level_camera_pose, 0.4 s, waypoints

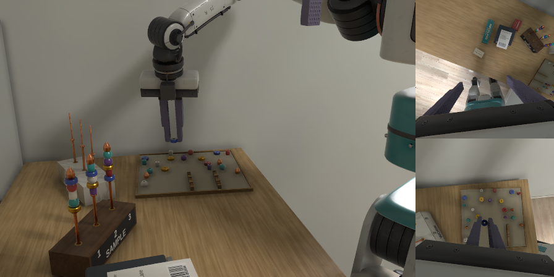R -83 313 948, 2 97 26, 100 -1 -5, 19. L 162 13 422, 0 100 0, -66 0 75, 128. Base. Camera 416, 0 32 95, 100 0 0
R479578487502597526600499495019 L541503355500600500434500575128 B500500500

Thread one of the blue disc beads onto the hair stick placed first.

R458562484494597525597500523014 L540503356
